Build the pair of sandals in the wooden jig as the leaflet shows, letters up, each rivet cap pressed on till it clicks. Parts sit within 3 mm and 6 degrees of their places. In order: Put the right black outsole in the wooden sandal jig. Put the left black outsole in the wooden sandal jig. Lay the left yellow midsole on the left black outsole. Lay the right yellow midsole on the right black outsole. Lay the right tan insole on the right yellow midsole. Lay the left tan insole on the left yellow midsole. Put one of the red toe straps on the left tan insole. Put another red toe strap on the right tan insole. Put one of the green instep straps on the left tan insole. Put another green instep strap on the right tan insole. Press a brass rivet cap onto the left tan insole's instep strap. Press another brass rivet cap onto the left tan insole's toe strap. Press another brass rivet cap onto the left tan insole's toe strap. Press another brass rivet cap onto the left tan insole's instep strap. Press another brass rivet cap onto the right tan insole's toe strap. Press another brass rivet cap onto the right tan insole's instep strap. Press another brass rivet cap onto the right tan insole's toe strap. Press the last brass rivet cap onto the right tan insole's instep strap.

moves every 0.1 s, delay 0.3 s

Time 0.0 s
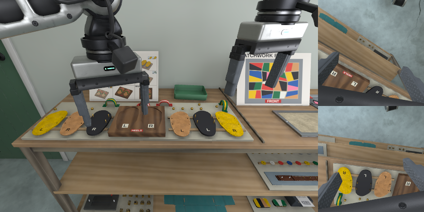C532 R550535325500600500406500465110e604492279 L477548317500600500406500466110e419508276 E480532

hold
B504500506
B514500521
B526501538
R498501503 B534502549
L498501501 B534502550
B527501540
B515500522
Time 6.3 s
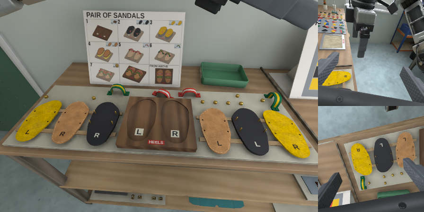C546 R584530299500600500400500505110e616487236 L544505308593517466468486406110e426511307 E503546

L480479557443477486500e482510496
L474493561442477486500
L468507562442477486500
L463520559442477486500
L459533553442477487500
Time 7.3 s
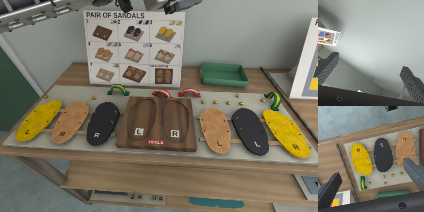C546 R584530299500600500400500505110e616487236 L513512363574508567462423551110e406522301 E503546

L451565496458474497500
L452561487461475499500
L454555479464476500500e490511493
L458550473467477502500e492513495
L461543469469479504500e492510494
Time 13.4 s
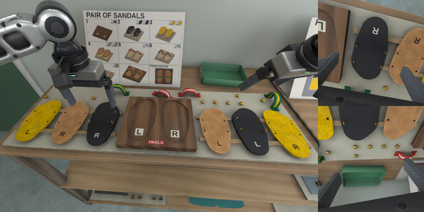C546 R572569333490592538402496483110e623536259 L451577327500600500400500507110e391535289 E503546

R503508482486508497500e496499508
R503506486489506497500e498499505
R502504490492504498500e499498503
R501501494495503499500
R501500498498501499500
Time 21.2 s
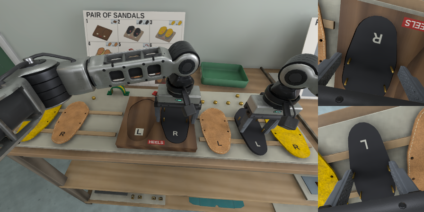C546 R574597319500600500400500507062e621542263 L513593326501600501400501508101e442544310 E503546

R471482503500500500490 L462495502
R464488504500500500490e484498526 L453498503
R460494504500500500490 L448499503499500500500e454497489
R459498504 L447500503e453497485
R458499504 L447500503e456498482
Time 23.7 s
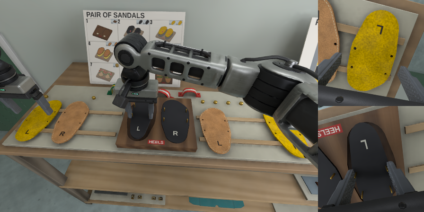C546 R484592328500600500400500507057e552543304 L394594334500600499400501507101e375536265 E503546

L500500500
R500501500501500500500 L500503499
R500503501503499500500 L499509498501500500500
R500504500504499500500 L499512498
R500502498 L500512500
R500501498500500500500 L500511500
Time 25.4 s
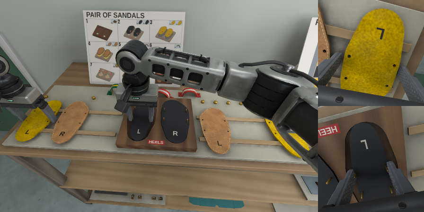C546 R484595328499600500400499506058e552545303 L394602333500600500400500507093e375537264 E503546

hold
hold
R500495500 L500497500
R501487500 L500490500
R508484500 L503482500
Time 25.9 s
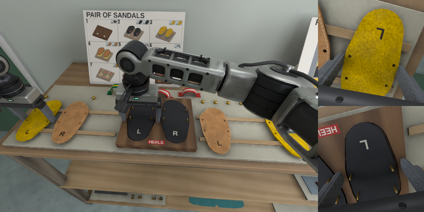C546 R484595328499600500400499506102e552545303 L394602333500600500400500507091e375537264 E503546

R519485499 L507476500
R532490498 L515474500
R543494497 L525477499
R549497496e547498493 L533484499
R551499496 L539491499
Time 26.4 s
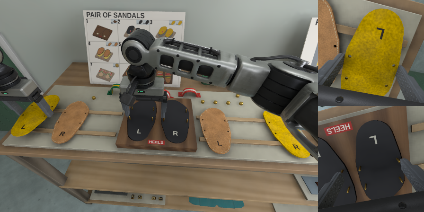C546 R492588328499600500400499506102e560543304 L397592333500600501400500507091e375535264 E503546

R552500497500500499500 L542496499
R552501496 L543499499
R552500496 L543500499
R552499496 L543500499e513500522
R552500496 L543500498e514500522
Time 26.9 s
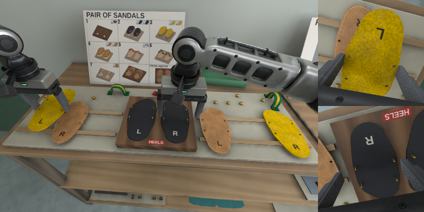C546 R520588325500600501400499506102e586543297 L418587333500600500400500507091e378537272 E503546

R551500497 L543499498
R551500497e533494471 L542500499
R552500496e531492469 L542500499
R552500496e529494467 L543500499
R552500496e525493468 L543500499
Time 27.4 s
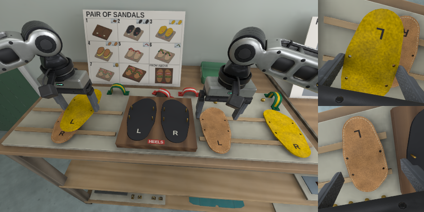C546 R549587323500600500400500506102e607541282 L442587332500600500400500507091e387538285 E503546

R551500497 L542500499
R551499497 L542500498
R552500496 L542500498
R552501496 L541501499
R548503497 L537502499
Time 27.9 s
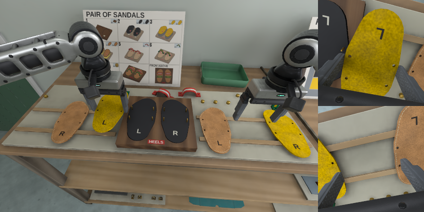C546 R577587321500600500400500506102e621538264 L465587331500600500400500507091e402539297 E503546

R543506497 L531503499
R532510498 L522506499
R517514499 L512509500
R506512500 L505508500
R502506500
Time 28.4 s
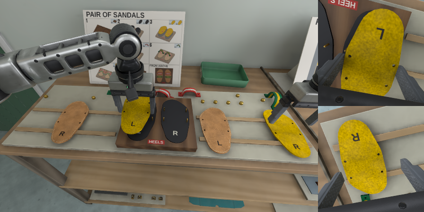C546 R601590320500600500400500506102e626536252 L484588330500600500400500507091e416541305 E503546

hold
hold
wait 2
R499506500 L499502501
R499512500500501500500 L499504502
R500514500 L499505502
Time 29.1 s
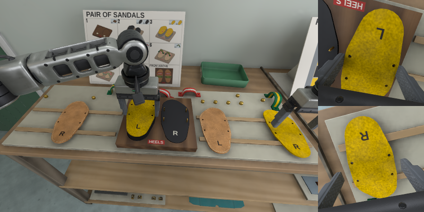C546 R603593319500600500400500506102e626537251 L485590330500600500400500507091e417543305 E503546

R500513499 L500504501
R500511500 L500504500
R500509500 L500505500
R500506500 L500508500
L500511500
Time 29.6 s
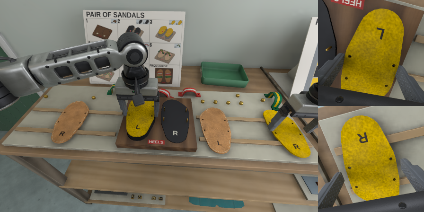C546 R603599319500600500400500507102e626538251 L485592331500600500400500507091e417543305 E503546

L500509500
R500499500
hold
hold
R500500500500500500486 L500500500500500500510
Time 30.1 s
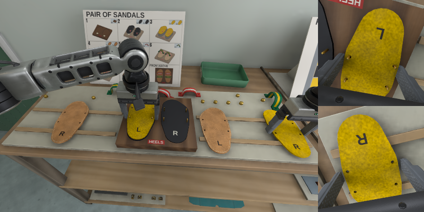C546 R603601319500600500400500507102e626539251 L485596331500600500400500507091e417545305 E503546

hold
hold
hold
R500498500 L500498500
R499490500 L500493500
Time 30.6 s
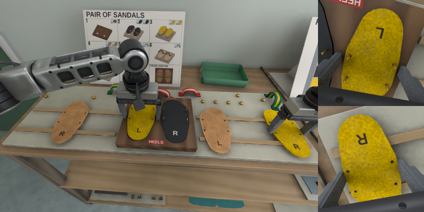C546 R603601319500600500400500507091e626539251 L485596331500600500400500507101e417545305 E503546

R497480501 L499487500
R488472501 L496483500
R477470502e498492509 L491483500
R463477504 L481487500
R452487505 L472492500
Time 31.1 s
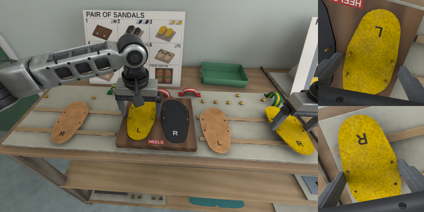C546 R601593320500600500400500507091e626537252 L484591331500600500400500507101e417543305 E503546

R446494505 L464496501e471493486
R445498505 L459498500
R445500505500500500500 L457499500
R444501505 L457500500
R444501505 L457500501
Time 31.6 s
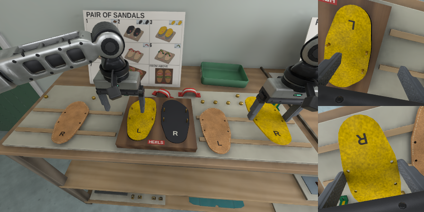C546 R575587322500600500400500507091e620538266 L468587331500600501400500507101e403540299 E503546

R445500506e469504535 L457500500
R445500506e466501534 L457500500
R445500505 L457500501
R445501505 L457502501
R446500506 L459505500
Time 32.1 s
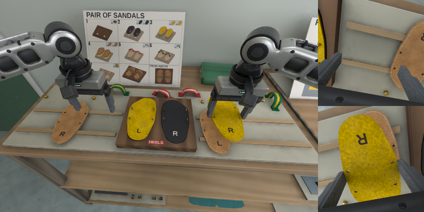C546 R544587325501600500400501507091e604541285 L444587331500600501400500507101e388538285 E503546

R451502505 L466509500
R458504504 L474511500
R471508503 L485513500
R484510501 L494512500
R494507500 L499508500
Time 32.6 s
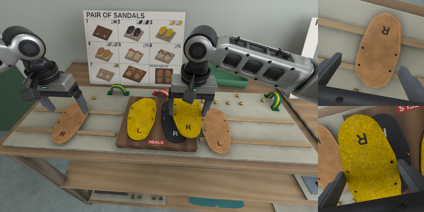C546 R517588328501600500400501507091e582543298 L424590331501600500400501507101e380538274 E503546

hold
hold
hold
R501501501500501500500 L501506500499500501500
R501502502499501500500 L501512500
R501504502 L500515500
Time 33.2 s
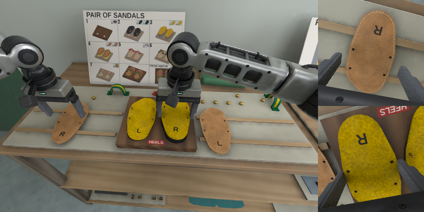C546 R513591328500600500400500507091e578545299 L422594331500600500400500507101e379539273 E503546

R500504501 L500513500
R500504500 L500511500
R500505500 L500509500
R501508500 L500506500
R501509500
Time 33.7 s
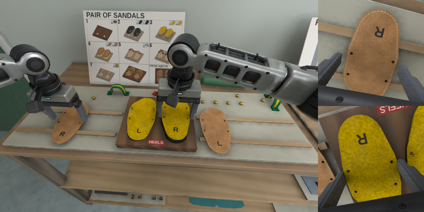C546 R513592329500600499400500508091e578545299 L423600331499600499400499507101e380541274 E503546

R501506500
hold
hold
R500500500500500499510 L500500500500500500486
hold
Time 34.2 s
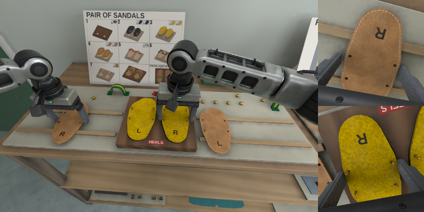C546 R513596329500600499400500508091e578547299 L423602331499600499400499507101e380541274 E503546

hold
R500500500
R500499500 L500498500
R500495500 L501490500
R500490500e502492501 L503480500
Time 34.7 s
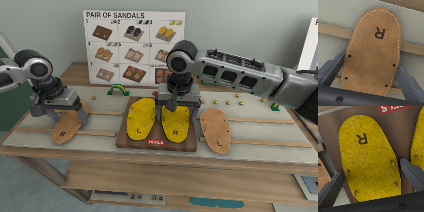C546 R513596329501600499400501508101e578547299 L423602331499600499400499507091e380541274 E503546

R501487500 L512472500e502490506
R504486500 L523469499
R510489498 L537476499
R516493497 L548486499
R523497497 L554494499
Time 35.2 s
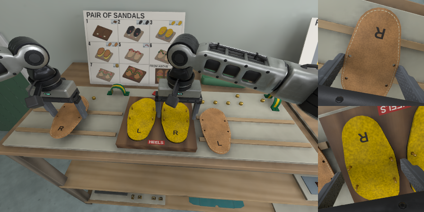C546 R514591329501600499400501508101e579544300 L428591331499600500400499507091e381538277 E503546

R528498496 L555498499
R532498495 L555500498e533502531
R534499495 L555500498e535501529
R535500495500500500500 L556500499e537501527
R535500495 L556500499
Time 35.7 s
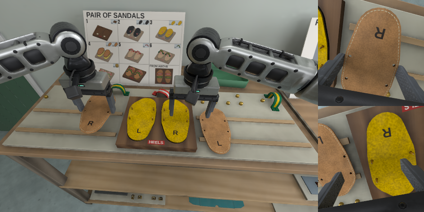C546 R527588327501600500400501508101e590543294 L457587330499600499400499507091e396540293 E503546

R535501494 L555500498
R535502494500499500500 L555500498
R534503495 L555500499
R531505496 L554500499
R526508496 L549502499
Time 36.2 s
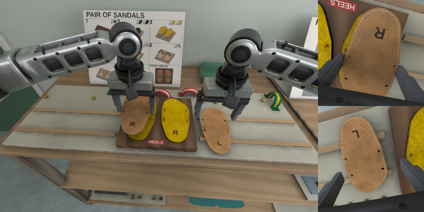C546 R546588324500600500400500507101e605542284 L487587329499600499400499507091e420540307 E503546

R520509497e512498486 L543504499
R514508498 L529507499
R509506499 L515510499
R504504499 L506507500
hold
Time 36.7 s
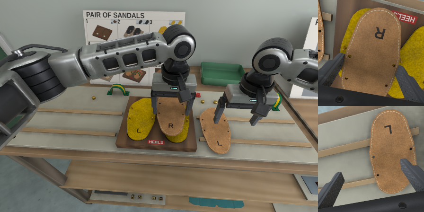C546 R559592322500600500400500507101e613542275 L511589329499600499400499507091e443541310 E503546

L500500500
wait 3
L499502500500501500500
L499505500
L499506500
L499504500
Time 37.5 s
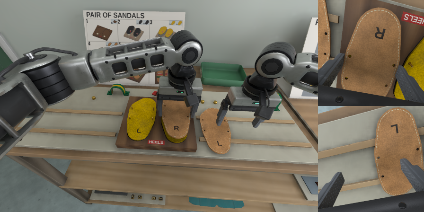C546 R560593321501600500400501507101e614542274 L513591329499600499400500507091e444542310 E503546

L500504500
L500505500
L499506500
L499505500
hold
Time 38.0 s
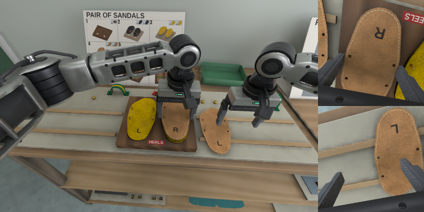C546 R560593321501600500400501507101e614542274 L513593329500600499400500508091e444544310 E503546

hold
hold
L499500500500500500511
hold
hold
hold
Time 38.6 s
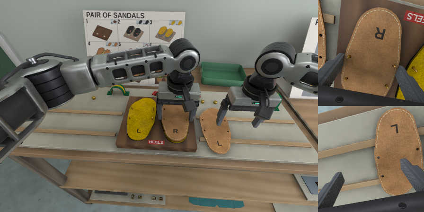C546 R560593321501600500400501507101e614542274 L513595329500600499400500508091e443545310 E503546

R498498501 L501495499
R494494501 L501486500
R487493501501500500500 L495482501500499500500e496489502
R479495501 L485486503500495500500e485490501
R475498502 L472491506500490500500
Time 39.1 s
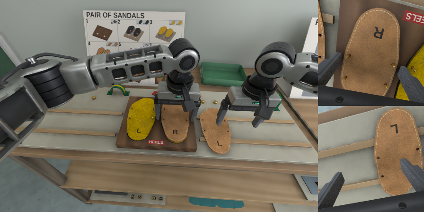C546 R559593322501600500400501507101e613542275 L513593328500600499400500508102e443543310 E503546

R476501503 L460495508500485500500
R481504502 L453498509499482500500
R489507500 L450499510499481500500
R496507500 L450500510500481501500
R499504500 L450500509500481501500
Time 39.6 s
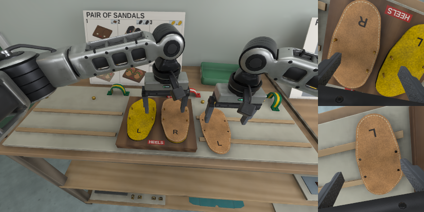C546 R548591323501600501400501507101e607543282 L499588331500600500401500490102e428541309 E503546

L450500509500481500500e462497484
L450500510500481500500
L450500511500481501500
L450500510500481501500
L450500510500481500500
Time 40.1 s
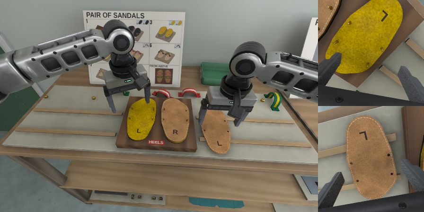C546 R546594323501600501400500507101e606544282 L471587337500600499411500455102e407541301 E503546

L450501510500481500500
L451504509500481500500
L454507509500481501500e482497483
L462509508500484501500
L474511505500489500500
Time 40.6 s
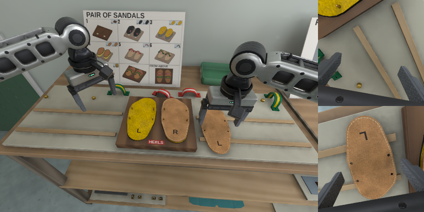C546 R546593323500600501400500507101e606544282 L443588342500600499433500426102e393541290 E503546

L486510503500494500500
L494504501500497501500
hold
hold
hold
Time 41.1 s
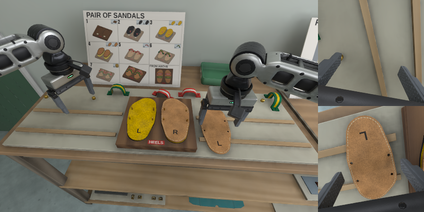C546 R546594323501600501400500507101e606544282 L428593345500600499451499413102e389541286 E503546

R500509500
R500518500500499501500
R500519500
R501515500500500500500
R500509500
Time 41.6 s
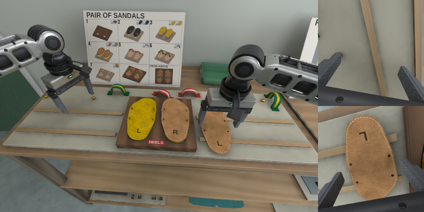C546 R546598323500600500400500506101e606546282 L428593345499600499451499413102e389541286 E503546

hold
hold
hold
R500500500500500500486
hold
hold
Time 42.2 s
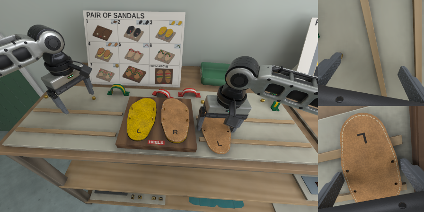C546 R546602323500600500400500506101e606548281 L428593345500600499451499413102e389541286 E503546

hold
R500495500
R499486500
R494476501
R485470502
